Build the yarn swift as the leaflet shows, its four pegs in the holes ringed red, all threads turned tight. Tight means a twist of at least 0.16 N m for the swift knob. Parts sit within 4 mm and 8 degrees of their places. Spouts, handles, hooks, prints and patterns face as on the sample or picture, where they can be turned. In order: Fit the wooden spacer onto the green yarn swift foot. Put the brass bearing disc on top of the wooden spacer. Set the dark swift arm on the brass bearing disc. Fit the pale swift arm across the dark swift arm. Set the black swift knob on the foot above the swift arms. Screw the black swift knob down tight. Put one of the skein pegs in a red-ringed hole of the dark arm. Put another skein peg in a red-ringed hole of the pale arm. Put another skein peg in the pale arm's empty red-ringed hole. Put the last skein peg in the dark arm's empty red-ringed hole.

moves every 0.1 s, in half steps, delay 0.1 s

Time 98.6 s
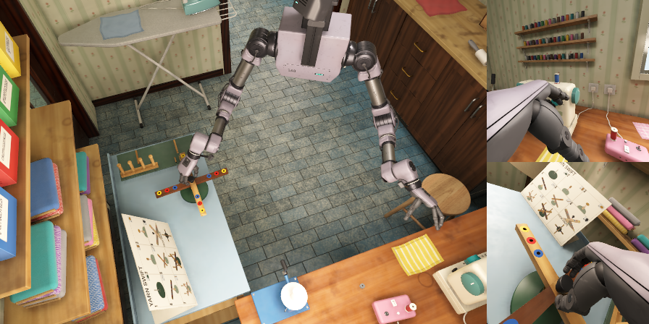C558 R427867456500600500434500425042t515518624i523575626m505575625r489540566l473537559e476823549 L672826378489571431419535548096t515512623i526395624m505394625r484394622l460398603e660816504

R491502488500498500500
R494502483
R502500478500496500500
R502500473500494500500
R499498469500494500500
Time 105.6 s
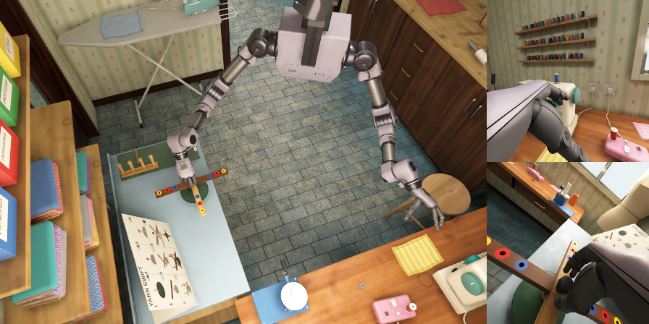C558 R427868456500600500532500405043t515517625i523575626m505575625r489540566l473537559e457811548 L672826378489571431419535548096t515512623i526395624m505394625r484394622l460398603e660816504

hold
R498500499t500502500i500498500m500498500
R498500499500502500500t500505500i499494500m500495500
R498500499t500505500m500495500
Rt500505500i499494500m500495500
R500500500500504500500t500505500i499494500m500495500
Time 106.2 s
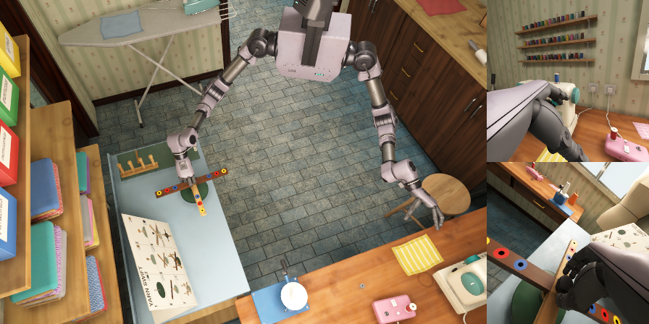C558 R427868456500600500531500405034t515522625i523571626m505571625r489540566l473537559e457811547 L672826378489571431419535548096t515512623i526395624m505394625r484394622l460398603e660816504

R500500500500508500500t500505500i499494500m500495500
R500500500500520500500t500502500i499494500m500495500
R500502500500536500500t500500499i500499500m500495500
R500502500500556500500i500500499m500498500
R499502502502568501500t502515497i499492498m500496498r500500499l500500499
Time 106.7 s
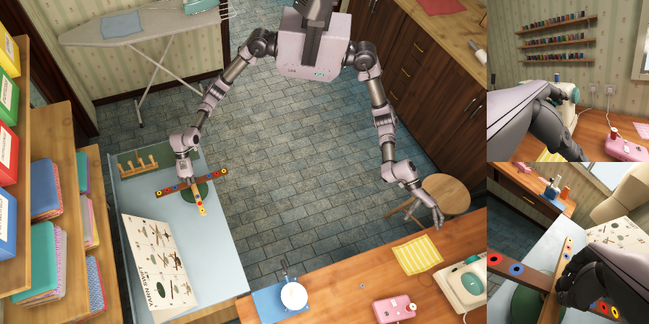C558 R427868455501600500516500401027t514524625i522566626m505565626r489540566l473537559e459812550 L672826378489571431419535548096t515512623i526395624m505394625r484394622l460398603e660816504

R501500503500562500500t503527493i499485496m500491496r500500497l500500498
R502500501499550502500t504534488i498481494m500486493l500500497
R500502500499542502500t505532488i498481493m500485493r500500497
R500502500502540501500i498480493r500500497l500500498
R498500499502542501500t506529490i498482494m500486494l500500498
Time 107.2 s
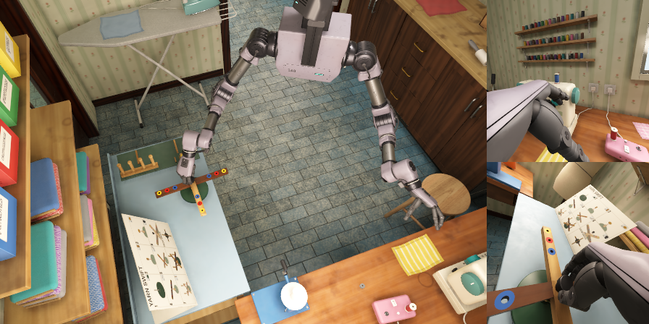C558 R427868456500600500465500406023t513527624i522565626m505564625r489540563l473537556e468819553 L672826378489571431419535548096t515512623i526395624m505394625r484394622l460398603e660816504

R498500499500542500500t505527491i499483494m500487494r500500497l500500498
R500500500500540500500t505529490i499482494m500487494l500500498
R500500500500540500500t505528491i499483495m500488495r500501497l500501498
R500502500502542501500t505523493i499485496m500490496r500501497l500501498
R500502500502542501500l500501498
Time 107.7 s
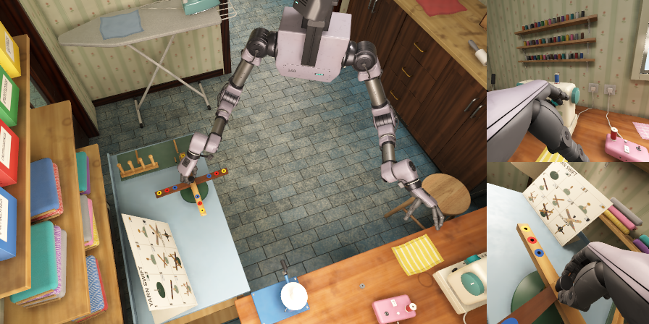C558 R427868456501600500432500427023t513527624i522565626m505564625r488541559l473538553e476823549 L672826378489571431419535548096t515512623i526395624m505394625r484394622l460398603e660816504

R500502500500542500500t505527491i499483494m500488495r500501498
R500502500500540500500t505530489i499482493m500487494l500501499
R500500500502540501500t506533488i498480493m500486494r500502499
R500500500502542501500t505529490i499482494m500487495l500501499
R500500500500542500500t506531489m500486494l500501499
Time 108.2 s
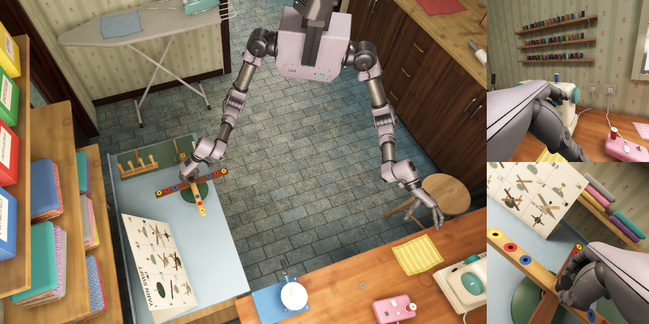C558 R427868456501600500409501458023t514527624i522565626m505564625r488542556l472539551e483825541 L672826378489571431419535548096t515512623i526395624m505394625r484394622l460398603e660816504

R500500500500540500500t506529490m500487494
R500502500502540501500t506531489
R500500500502540501500t505528490i499483494m500488494
R500500500500542500500t504525492i499484495m500490496
R500502500500542500500t505528490i499483494m500488494
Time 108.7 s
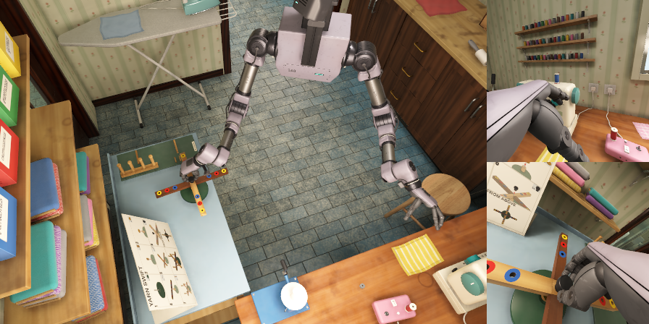C558 R427868456500600500400500496023t514526625i522565626m505563625r488543555l472540550e487824531 L672826378489571431419535548096t515512623i526395624m505394625r484394622l460398603e660816504

R500500500500542500500t505525492i499484495m500490495
R500500500502540501500t505528490i499483494m500488494
R500500500502540501500t505527491m500489495
R500500500500542500500t506528490m500488495
R499500502500540500500t507531489i498482494m500486494
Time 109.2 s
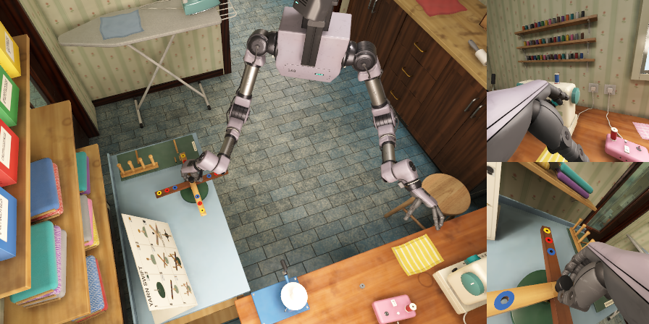C558 R427868456500600500406500535023t513526624i522565626m505564625r488543555l472540550e488820520 L672826378489571431419535548096t515512623i526395624m505394625r484394622l460398603e660816504

R499500502500542500500t508532487i498481493
R499500502501542498500
R501500503503538499500t510532487m500485493
R501500503502526501500
Rt512533488
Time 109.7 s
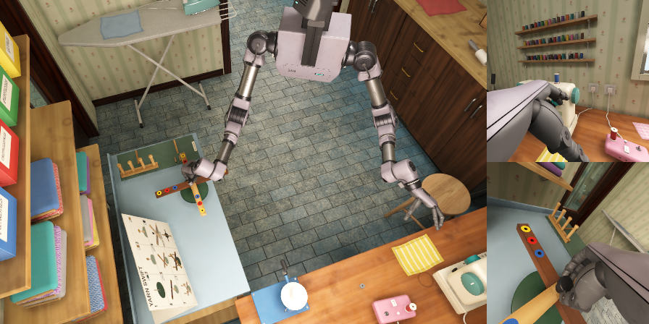C558 R426868456500600500426500567022t510527624i522564626m505564625r488543555l472540550e486813510 L672826378489571431419535548096t515512623i526395624m505394625r484394622l460398603e660816504

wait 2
Rt509525492i499486495m500489495
Rt503509499i500495499m500496499
Rt499500500i500501500m500501500
R502498501t500499500
R502492501500496500500i500501500m500501500
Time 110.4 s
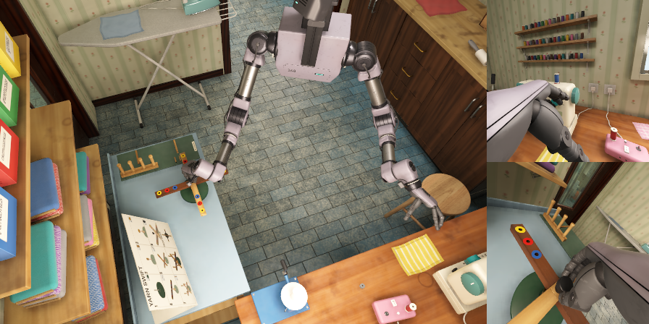C558 R426868456500600500429500570025t511525625i522564626m505564625r488543555l472540550e486813509 L672826378489571431419535548096t515512623i526395624m505394625r484394622l460398603e660816504

R500482500500490500500t501500500i500501500m500501500
R497466501500480500500t500498500i500502500m500503500
R492456505500472500500t501495500i501507500m500507500r500499503l500499503
R465466528499474502500t502493500i501509500m500509500r500499505l500499504
R437484551501482503500t503492500i501510499m500511500r500499505l500499504
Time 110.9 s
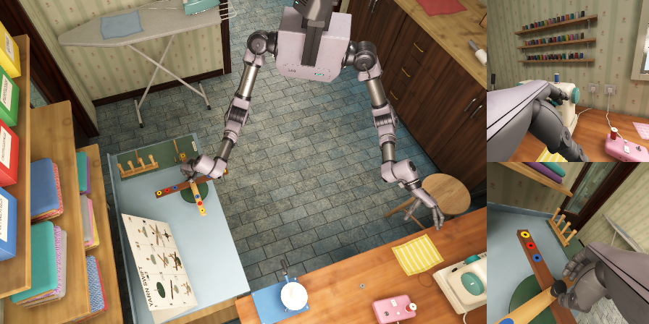C558 R426861457500600500420500560031t511522624i522569626m505568625r488543556l472540551e486816513 L672826378489571431419535548096t515512623i526395624m505394625r484394622l460398603e660816504

R420496564501490505500t503494500i501507499r500499505l500499505
R417502565501494505500r500499505l500499504
R418506568500494504500t501499500i500502500r500499504l500499504
R418508568499496506500r500499503
R418508568499496506500
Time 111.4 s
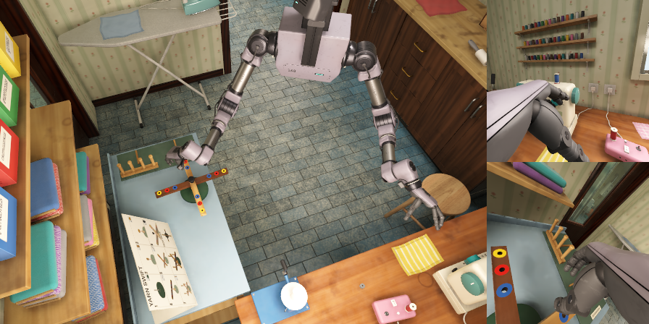C558 R406860473496600500414496551050t515514624i523579625m505579625r489541564l473538558e472817530 L672826378489571431419535548096t515512623i526395624m505394625r484394622l460398603e660816504

R417506565500496504500r500499501
R418506563501496505500
R419508566500494507500
R426512563499494506500
R431516557500496504500
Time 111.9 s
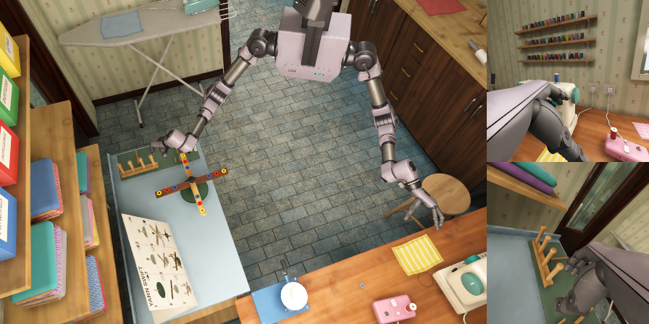C558 R383862491491600500412492547050t515514624i523579625m505579625r489540566l473538559e459812546 L672826378489571431419534548096t515512623i526395624m505394625r484394622l460398603e660816504

R455524536
R482528515
R496522502499500502500
hold
hold
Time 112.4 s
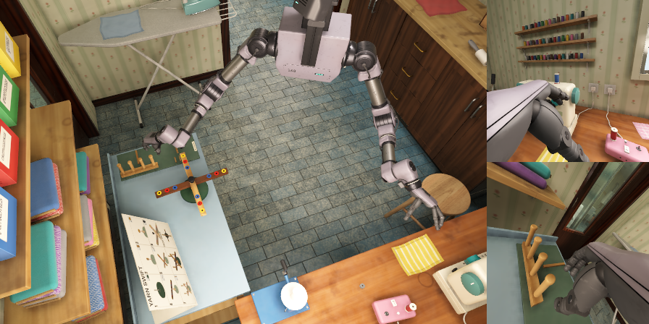C558 R373868499489599499411490545050t515514624i523579625m505579625r489540566l473538559e455810549 L672826378489571431419535548096t515512623i526395624m505394625r484394622l460398603e660816504

hold
hold
R498510496t500502500i500498500m500498500
R494522490t500505500i500495500m500495500
R491534483
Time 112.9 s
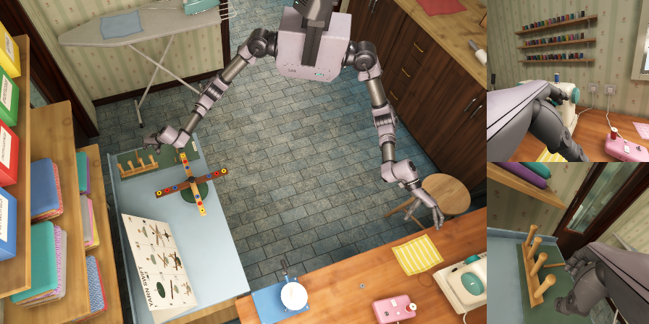C558 R372868499488599499411490545049t515515624i523579625m505579625r489540566l473538559e456810548 L672826378489571431419535548096t515512623i526395624m505394625r484394622l460398603e660816504

R491542481501498503500t500505500i500495500m500495500
R492540482t500504500i500495500m500495500
R493534484t500504500i500495500m500495500
R494528487t500504500i500495500m500495500
R496522491500500500500t500504500i500495500m500495500
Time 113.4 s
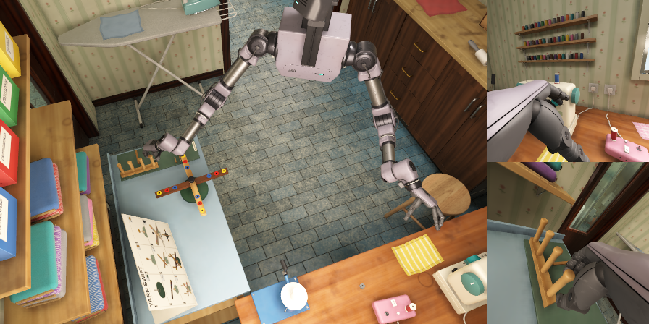C558 R370878494488599500411489544034t515521625i523571625m505571625r489540566l473538559e459810535 L672826378489571431419535548096t515512623i526395624m505394625r484394622l460398603e660816504

R499512495t500505500i500496500m500495500
Rt500505500i500495500m500495500
R499500502t500505500i500495500m500495500
Rt500505500i500495500m500495500
Rt500505500i500495500m500495500
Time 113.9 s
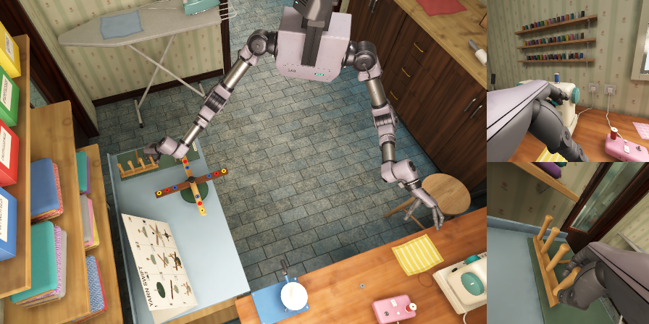C558 R370881493488599500411489544020t515528625i522564625m505563625r489540566l473538559e459808529 L672826378489571431419535548096t515512623i526395624m505394625r484394622l460398603e660816504

Rt500505500i500495500m500495500
Rt500505500i500495500m500495500
Rt500501500i500499500m500495500
Rt501507498i500497499m500497499
Rt502519494i499491497m500493496r500500498l500500498
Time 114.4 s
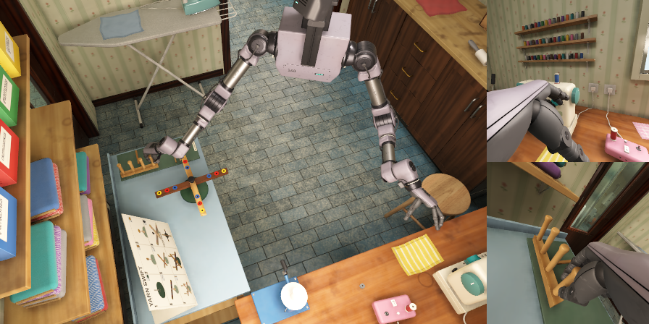C558 R370881493488599500411489544011t515532625i521559626m505556626r489540566l473538559e459808529 L672826378489571431419535548096t515512623i526395624m505394625r484394622l460398603e660816504

Rt503529488i499486494m500489493r500500497
Rt502523491i499488495m500491495r500500497l500500497
R500498500i499487495r500500497
R500492500500494500500m500490495r500500497l500500498
R500482500500488500500t503522491r500500497l500500498
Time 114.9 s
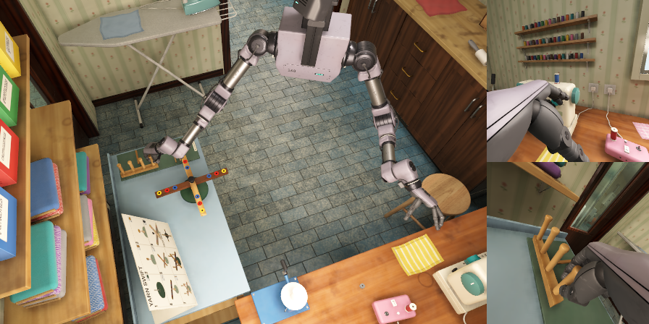C558 R370881493488599500411489544007t515535624i521559625m505556625r489540563l473538556e459808530 L672826378489571431419535548096t515512623i526395624m505394625r484394622l460398603e660816504

R508464498500480500500i499486495r500500497l500500498
R522448494500472500500t503523490m500489494r500501497l500501498
R552446487500472500500t503525490i499485494l500501498
R580450478498476499500t504527488i499483493m500487493r500501498l500501498
R592454473499480497500t504529487r500501498l500501498
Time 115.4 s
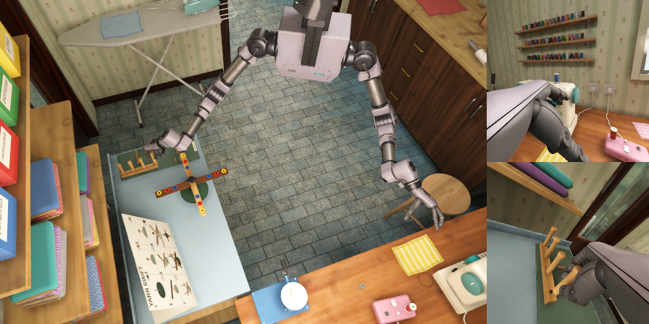C558 R375871492487599497404489526007t515536624i521559626m505556625r488541558l473539553e458812548 L672826378489571431419534548096t515512623i526395624m505394625r484394622l460398603e660816504

R595454473501480498500
R592456473501482498500r500501499l500501499
R593458472498482499500
R593464472498480499500
R598470472501480498500
